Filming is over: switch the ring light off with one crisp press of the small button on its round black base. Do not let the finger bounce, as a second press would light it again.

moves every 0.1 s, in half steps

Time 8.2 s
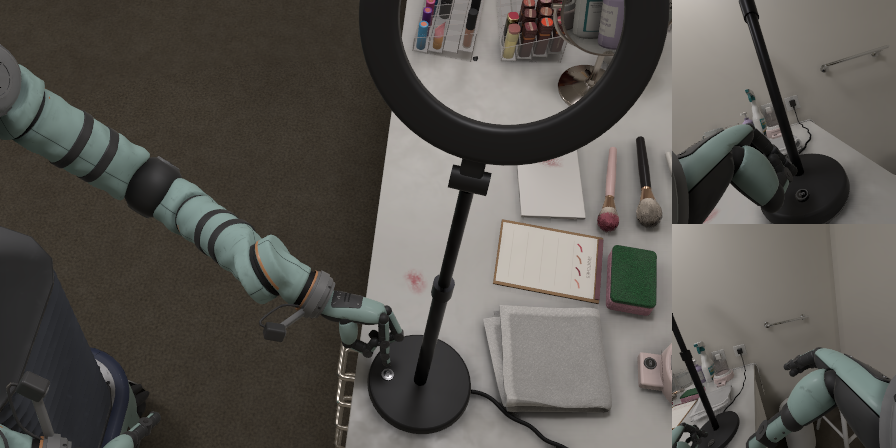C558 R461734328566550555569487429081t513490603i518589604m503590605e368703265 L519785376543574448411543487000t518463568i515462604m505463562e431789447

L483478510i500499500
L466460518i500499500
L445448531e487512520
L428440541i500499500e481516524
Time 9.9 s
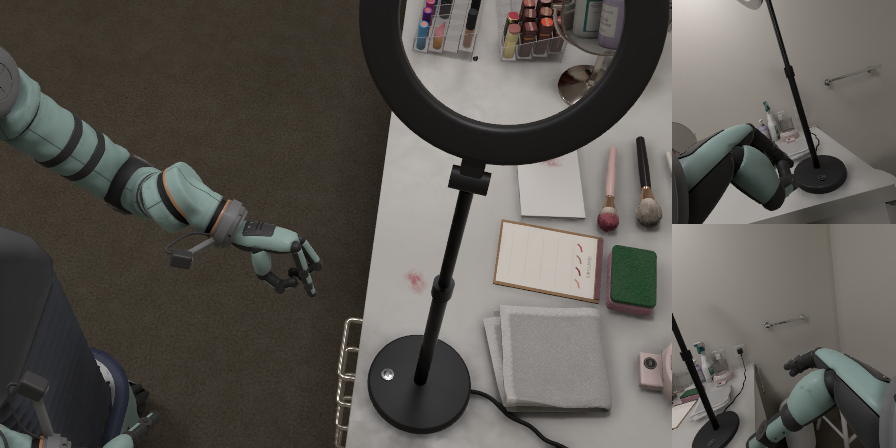C558 R461734328566550555569487429081t513490603i518589604m503590605e369703265 L491766392543574448411543487005t516469590i514442608m504460582e420798454

Lt497541513i504472497m499452524
Lt498523502i504482496m500470507
Lt499511499m500484500
Lt500505499
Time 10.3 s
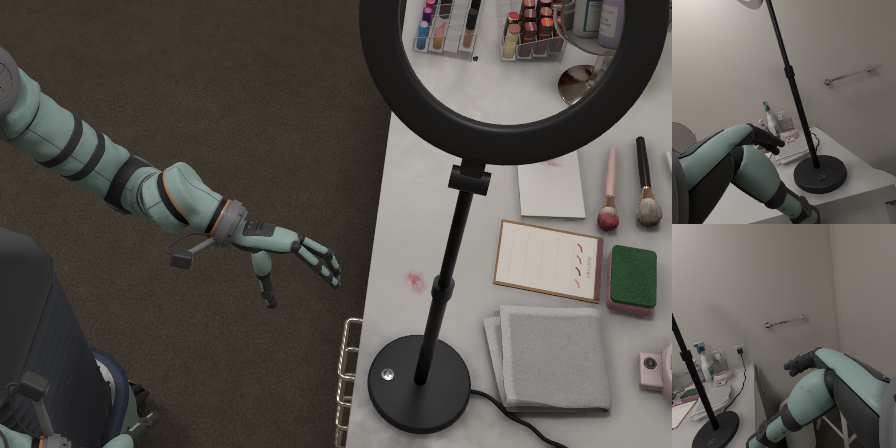C558 R461734328566550555569487429081t513490603i518589604m503590605e369703265 L491766391543574448411543487080t513507604i518412605m503414605e420798454

Lm500496500
hold
hold
hold
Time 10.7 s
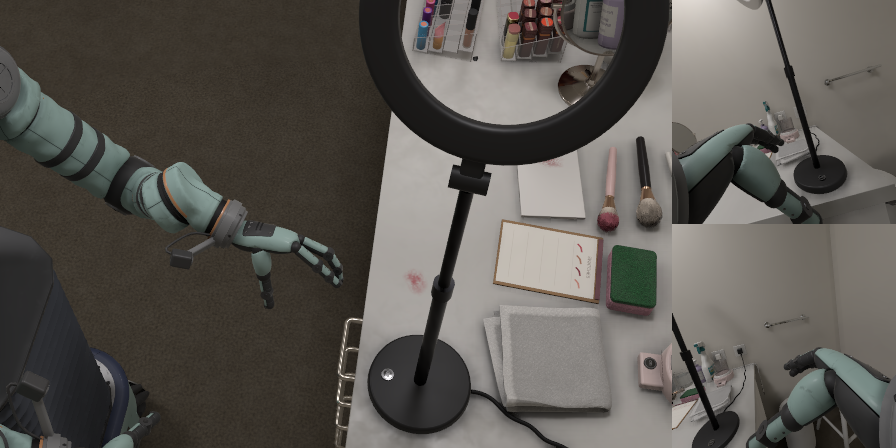C558 R461734328566550555569487429081t513490603i518589604m503590605e369703265 L491766391543574448411543487080t513510603i518411604m503411605e420798454

hold
hold
hold
hold
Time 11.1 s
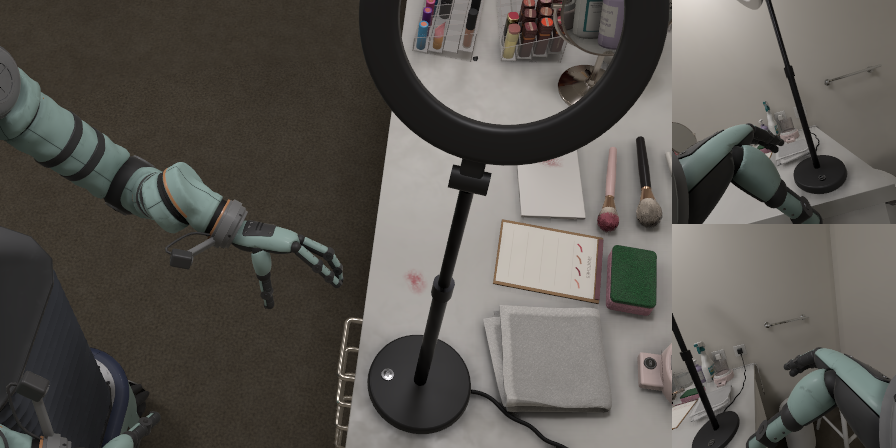C558 R461734328566550555569487429081t513490603i518589604m503590605e369703265 L491766391543574448411543487080t513510603i518411604m503411605e420798454

done
